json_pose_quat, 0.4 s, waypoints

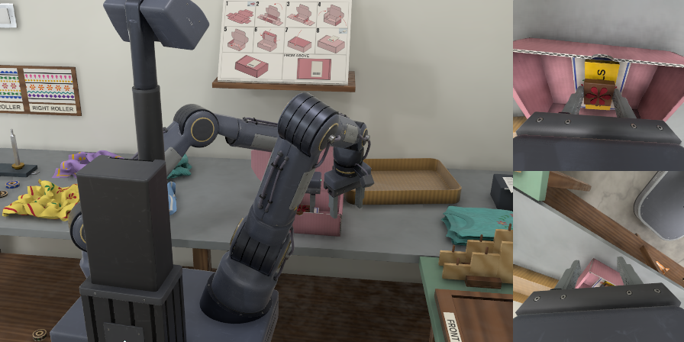R 319 -372 137, 24 0 -97, -63 76 -16, 67. L 474 -233 44, 21 1 -98, -5 100 0, 51. Base. Camera -1016 -443 801, 90 21 -39, 22 -98 -1
{"right": {"position": [0.319, -0.372, 0.137], "rotation": [0.111, -0.342, 0.932, -0.043], "gripper": 0.067}, "left": {"position": [0.474, -0.233, 0.044], "rotation": [0.104, -0.027, 0.994, 0.001], "gripper": 0.051}, "base": [0.000, 0.000, 0.000]}

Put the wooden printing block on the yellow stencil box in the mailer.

{"right": {"position": [0.319, -0.371, 0.137]}, "left": {"position": [0.474, -0.232, 0.044], "gripper": 0.063}}
